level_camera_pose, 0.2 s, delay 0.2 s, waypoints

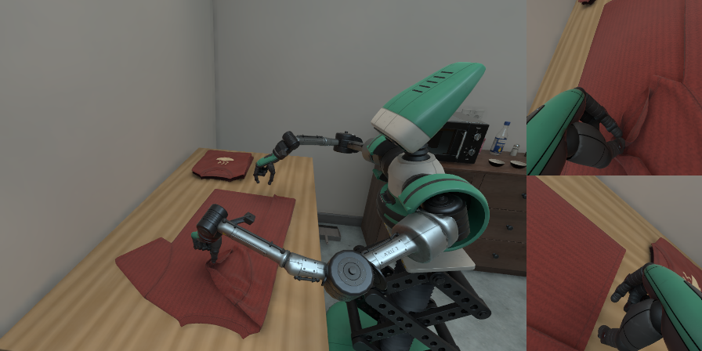R 27 548 1125, 1 100 0, -98 1 20, 22, tips 15 21 125, 15 72 125, 7 44 74, -10 40 66, -21 39 60. L -125 587 668, 2 100 -3, 37 -4 -93, 0, tips 15 -38 123, 16 -53 125, 7 -45 63, -10 -43 56, -22 -42 51. Base. Camera 1434, 2 42 91, 100 -4 0
R507637531501600500402501520022t500500500i500500500m500500500r500500500l500500500 L469647417502600497537496407000t500500500i500500500m500500500r500500500l500500500 B500500500

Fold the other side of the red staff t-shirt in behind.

R507637531501600500402501520021m500500499 L466646416506600494560492420000t501492498i502508497m500500501l501501501
